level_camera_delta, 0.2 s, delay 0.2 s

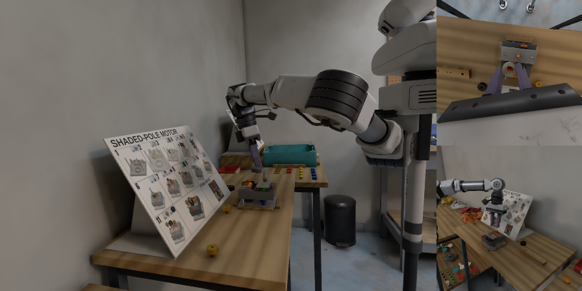R 114 169 802, 20 98 0, 2 0 -100, 29. Base. Camera 304, -1 13 99, 100 7 0

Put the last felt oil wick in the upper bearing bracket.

R517503473500478499497 B500500500
